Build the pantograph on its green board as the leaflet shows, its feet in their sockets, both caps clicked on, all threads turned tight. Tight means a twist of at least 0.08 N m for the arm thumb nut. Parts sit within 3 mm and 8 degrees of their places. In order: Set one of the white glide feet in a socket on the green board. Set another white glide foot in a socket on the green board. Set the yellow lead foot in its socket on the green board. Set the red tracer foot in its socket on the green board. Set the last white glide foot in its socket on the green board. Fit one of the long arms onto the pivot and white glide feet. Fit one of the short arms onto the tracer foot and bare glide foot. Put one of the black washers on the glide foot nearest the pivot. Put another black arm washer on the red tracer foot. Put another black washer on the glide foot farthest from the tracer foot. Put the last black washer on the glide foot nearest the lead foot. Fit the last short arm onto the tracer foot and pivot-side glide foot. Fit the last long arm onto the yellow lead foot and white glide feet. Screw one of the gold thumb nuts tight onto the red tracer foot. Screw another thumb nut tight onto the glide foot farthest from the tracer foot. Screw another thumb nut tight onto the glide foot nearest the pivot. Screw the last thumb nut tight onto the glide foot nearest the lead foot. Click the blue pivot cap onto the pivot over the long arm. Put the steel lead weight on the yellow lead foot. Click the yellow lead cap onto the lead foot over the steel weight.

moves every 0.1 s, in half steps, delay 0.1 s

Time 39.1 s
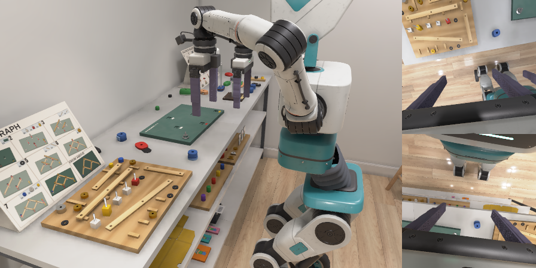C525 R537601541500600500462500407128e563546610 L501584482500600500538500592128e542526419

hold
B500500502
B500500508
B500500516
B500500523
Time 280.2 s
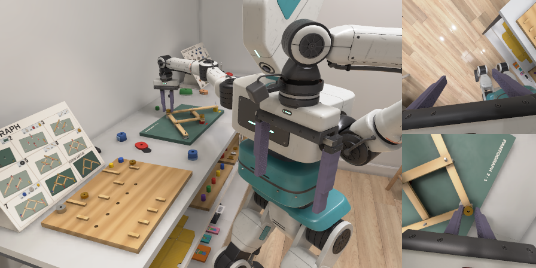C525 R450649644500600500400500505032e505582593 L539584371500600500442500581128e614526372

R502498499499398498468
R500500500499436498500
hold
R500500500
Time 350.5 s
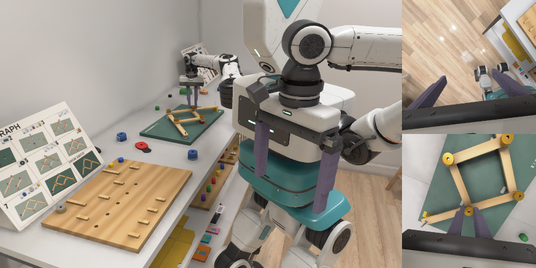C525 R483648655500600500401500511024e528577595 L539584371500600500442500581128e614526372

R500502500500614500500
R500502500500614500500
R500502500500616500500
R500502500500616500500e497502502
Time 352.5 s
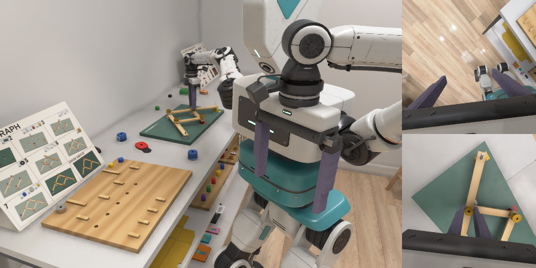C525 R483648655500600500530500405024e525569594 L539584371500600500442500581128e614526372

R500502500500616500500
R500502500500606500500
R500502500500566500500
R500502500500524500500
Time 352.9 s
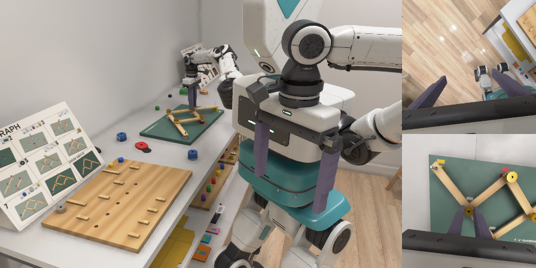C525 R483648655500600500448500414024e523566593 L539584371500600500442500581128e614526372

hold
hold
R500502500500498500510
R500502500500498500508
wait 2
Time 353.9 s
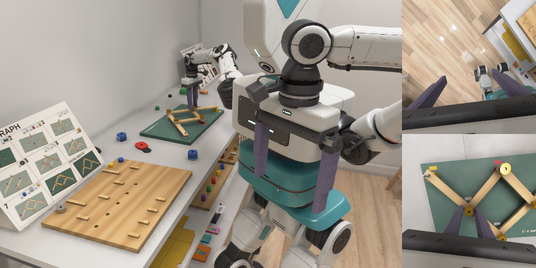C525 R483649655500600500440500420032e523566593 L539584371500600500442500581128e614526372

R500500500500408500500e509514504
R500500500500390500500
R500500500500386500500
R500500500500384500500
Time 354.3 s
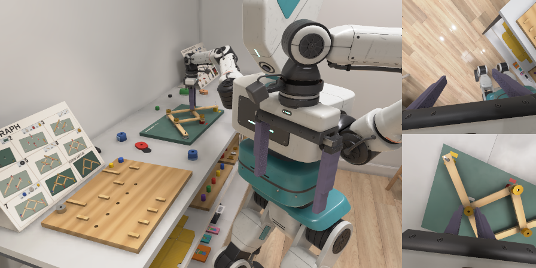C525 R483649655500600500493500400032e524568594 L539584371500600500442500581128e614526372

R501500502500386500500
R500500500500386500500
R500500500500386500500e507514500
R500500500501386502500
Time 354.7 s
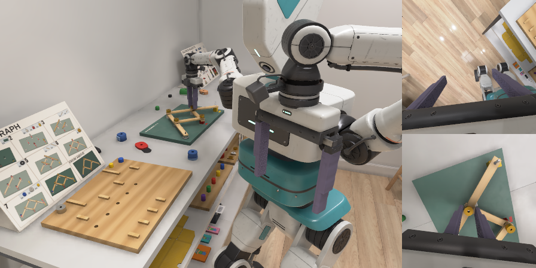C525 R483649655500600499572500430032e525570594 L539584371500600500442500581128e614526372

R501500502501384502500
R500500500500384500500
R500500500500386500500
R500500500500386500500
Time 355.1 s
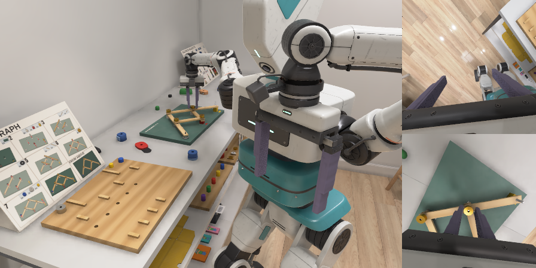C525 R483649655500600499599500511032e526572595 L539584371500600500442500581128e614526372

R500500500500386500500
R500502500500386500500e505514501
R500502500500384500500
R500500500500384500500
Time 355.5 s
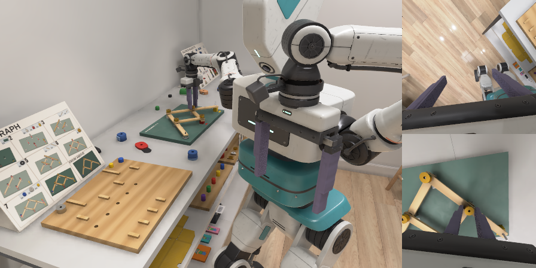C525 R483649655500600500556500583032e527574595 L539584371500600500442500581128e614526372

R500500500500386500500
R500500500500386500500
R500500500500386500500
R500500500500386500500
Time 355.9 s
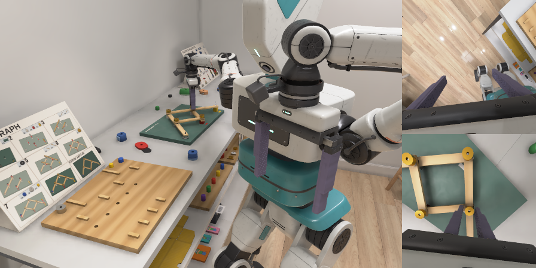C525 R483649655500600500473500596032e527575595 L539584371500600500442500581128e614526372

R500500500500384500500e504514502
R500500500500384500500
R500502500500394500467
R500502500499434498500
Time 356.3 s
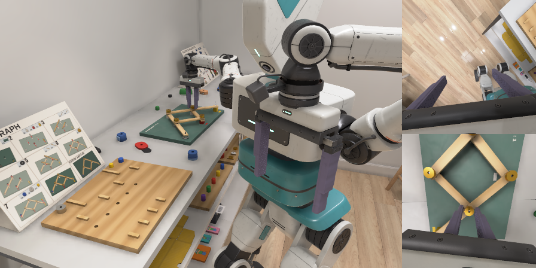C525 R483649655500600500409500541032e529577595 L539584371500600500442500581128e614525372

hold
R500500500500496500500
R500500500500508500500
R500500500500546500500
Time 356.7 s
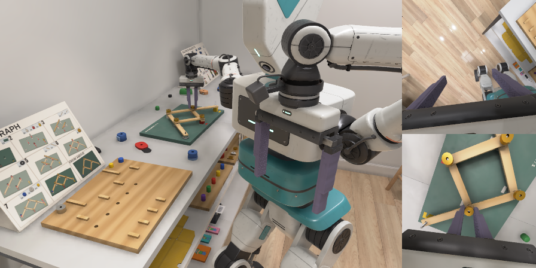C525 R483649655500600500401500512024e528578595 L539584371500600500442500581128e614525372

R499500498500586500500
R500500500500604500500
R500500500500608500500
R500500500500608500500
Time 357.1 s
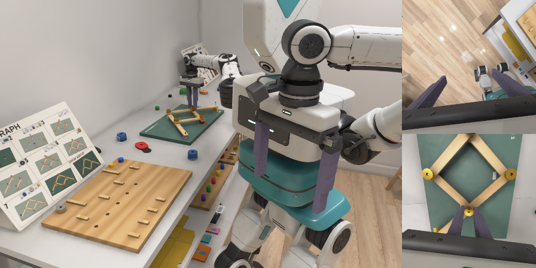C525 R483649655500600500421500562024e528576595 L539584371500600500442500581128e614525372

R500500500500608500500e501498497
R502500499500608500500
R502500499500608500500
R502500499500608500500
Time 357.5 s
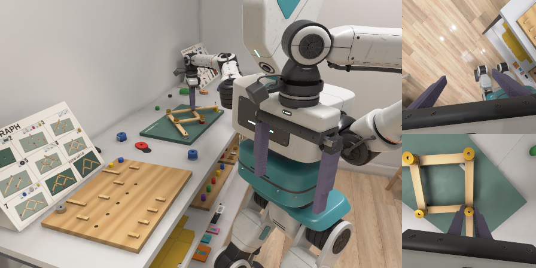C525 R483649655500600500491500600024e527575595 L539584371500600500442500581128e614526372

R502500499500608500500e501500502
R500500500500608500500
R500500500500608500500
R500500500499608498500
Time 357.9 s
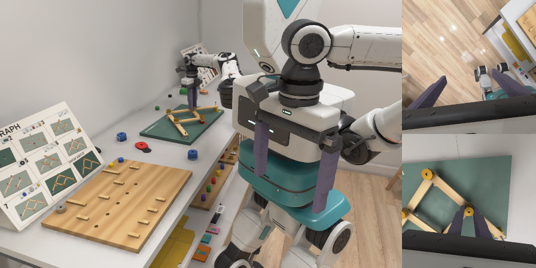C525 R483649655500600500567501574024e527575595 L539584371500600500442500581128e614526372

R500500500499608498500
R500500500500608500500
R502500499502608499500
R503500501500608500500
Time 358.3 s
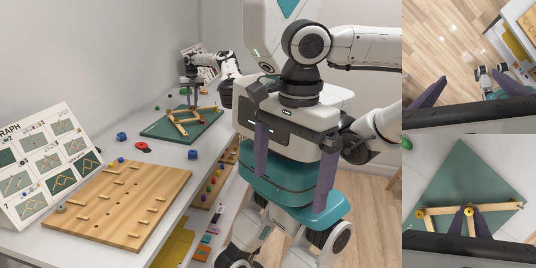C525 R483649655499600499600501502024e526573595 L539584371500600500442500581128e614526372

R503500501499608498500e495496499
R502500499499608498500
R502500499499608498500
R502500499499608498500
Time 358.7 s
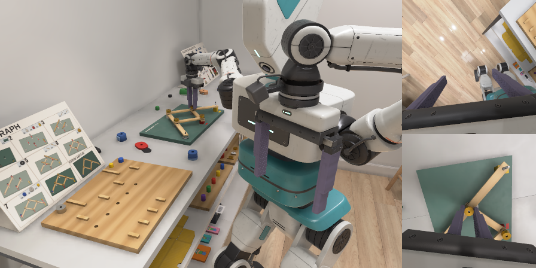C525 R483649655499600500569501428024e526571594 L539584371500600500442500581128e614526372

R502500499499608498500
R500500500500608500500e496494500
R500500500500608500500
R502500499500608500500
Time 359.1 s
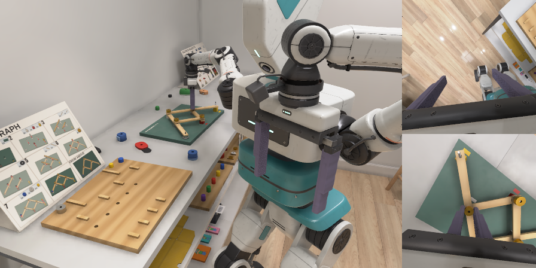C525 R483649655500600501494500400024e525568594 L539584371500600500442500581128e614526372

R502500499500602500500
R502500499499564498500
hold
hold
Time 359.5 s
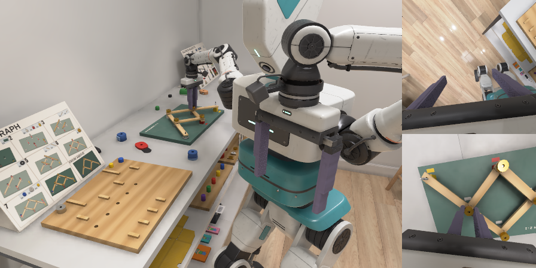C525 R483649655500600501433500426024e523566593 L539584371500600500442500581128e614526372

R500500500500500500500
R500500500500500500510
R500500500500500500508
hold
hold
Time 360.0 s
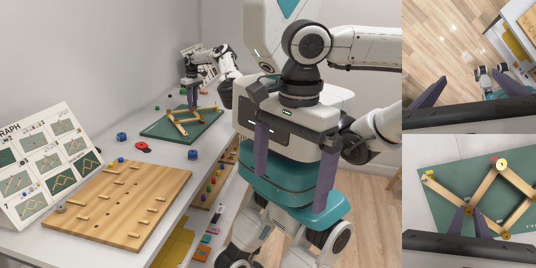C525 R483649655500600500432500427034e523566593 L539584371500600500442500581128e614526372

R499500498500492500500
R499500498500454500500
R500500500500414500500
R500500500500396500500e509516504
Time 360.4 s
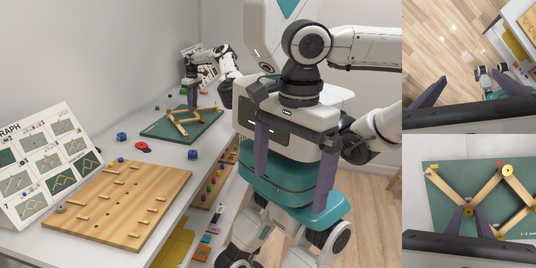C525 R483649655500600500451500413032e524566593 L539584371500600500442500581128e614526372

R500500500500392500500
R500500500500392500500
R501500502500392500500
R498500501500392500500
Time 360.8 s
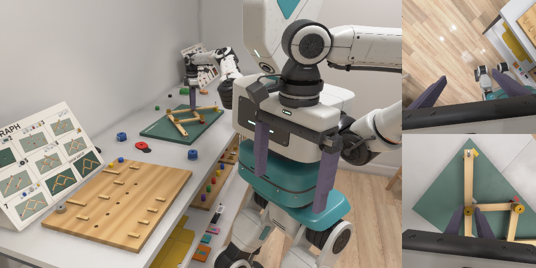C525 R483649655500600500530500405032e525569594 L539584371500600500442500581128e614526372

R500500500500392500500
R500500500500392500500
R501500502500392500500e507514500
R500500500500392500500
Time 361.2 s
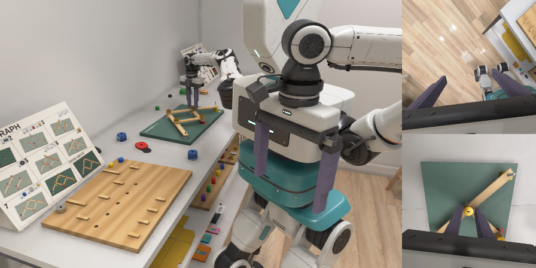C525 R483649655500600499590500457032e525571594 L539584371500600500442500581128e614526372

R500500500500392500500
R500500500500392500500
R500500500500392500500
R500500500500392500500
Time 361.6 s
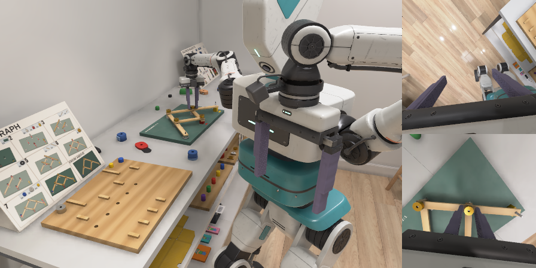C525 R483649655500600499593500537032e526573595 L539584371500600500442500581128e614526372

R500500500500392500500
R500500500500392500500e505512501
R500500500500392500500
R500500500498392501500
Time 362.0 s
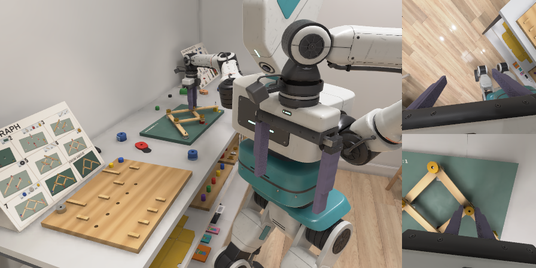C525 R483649655501600500536500593032e527575595 L539584371500600500442500581128e614526372

R500500500498392501500
R500500500500392500500
R500500500500392500500
R500500500500392500500
